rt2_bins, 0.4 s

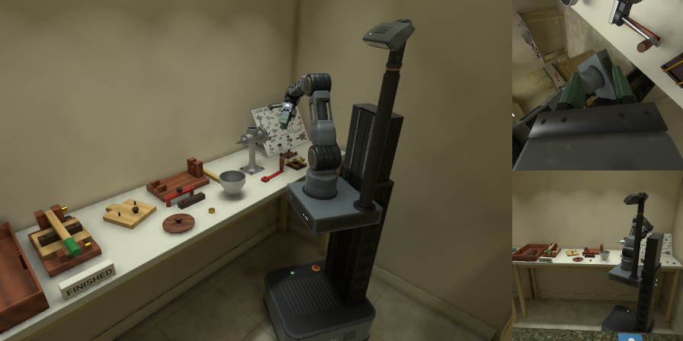R 111 -362 266, 45 58 -68, -30 -62 -72, 46. Base. Camera 674 1051 745, -25 -86 -44, -96 28 2

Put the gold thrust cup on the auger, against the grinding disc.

0 146 167 141 99 136 175 131 128 128 128
